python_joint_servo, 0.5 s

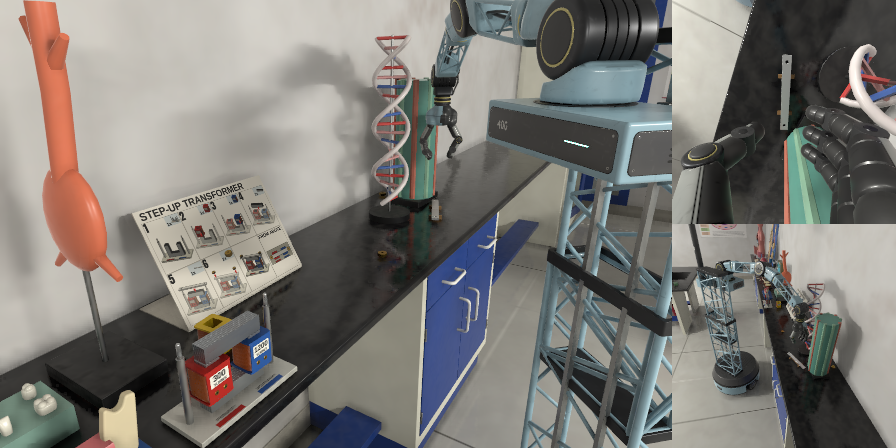R joints 92 75 -16 44 17 62 -82, -66 -910 244, 0 0 -100, 92 -38 0, 51, tips 0 -39 176, 30 37 178, 0 36 178, -30 37 178. Torso joints 875. Base. Camera 631 738 594, -17 -93 -34, -98 18 -2
arm.servo_j([1.610, 1.317, -0.274, 0.769, 0.299, 1.079, -1.430])
arm.gripper.move(0.051)
arm.move_thumb(0.000, -0.039, 0.176)
arm.move_index(0.030, 0.037, 0.178)
arm.move_middle(0.000, 0.036, 0.178)
arm.move_ring(-0.030, 0.037, 0.178)
torso.move(0.875)
base.move(0.000, 0.000, 0.000)

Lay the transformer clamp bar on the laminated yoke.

arm.servo_j([1.609, 1.316, -0.275, 0.773, 0.301, 1.076, -1.431])
arm.gripper.move(0.052)
arm.move_thumb(0.000, -0.040, 0.176)
torso.move(0.818)
